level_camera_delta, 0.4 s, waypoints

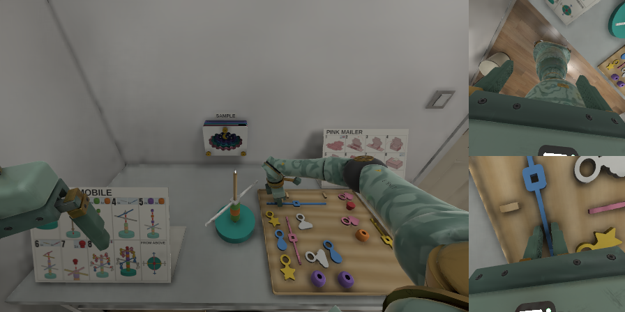R 204 597 499, 26 97 0, -1 0 -100, 17. L -233 218 92, 0 100 0, 89 0 46, 110. Base. Head -27 34. Camera 616, 0 57 82, 100 0 0

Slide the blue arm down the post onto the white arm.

R499501500500500500483 L500500500 B500500500
